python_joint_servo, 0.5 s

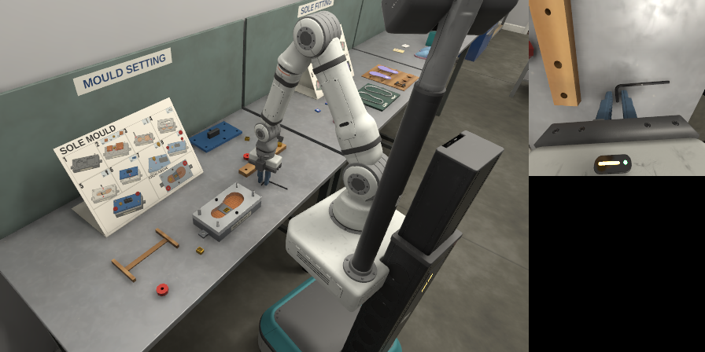R joints -10 31 134 0 15 -101, 423 63 14, 0 0 -100, -93 -36 0, 16. Torso joints 478. Base. Camera -323 750 885, 56 -52 -64, -64 -77 6
arm.servo_j([-0.173, 0.532, 2.345, 0.000, 0.269, -1.765])
arm.gripper.move(0.016)
torso.move(0.478)
base.move(0.000, 0.000, 0.000)

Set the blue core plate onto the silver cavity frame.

arm.servo_j([-0.142, 0.413, 2.279, 0.008, 0.301, -1.759])
arm.gripper.move(0.020)
